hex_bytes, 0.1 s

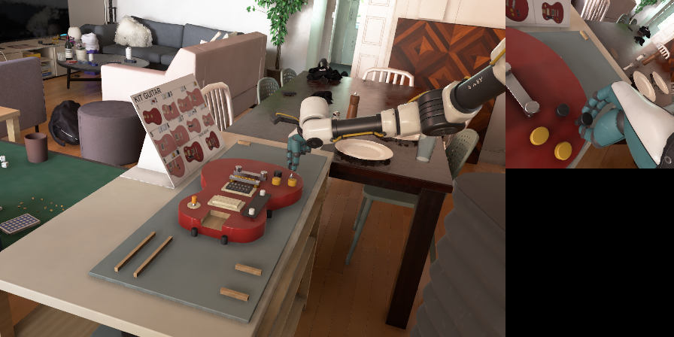R 169 506 1229, 0 100 0, -8 0 100, 17, tips 15 29 124, 24 61 125, 6 60 124, -10 43 57, -22 42 52. Base. Camera 604, 3 40 92, 100 -9 0

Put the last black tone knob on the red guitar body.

800800800800800800F94800800800800800800800800800800800800800800800800800800
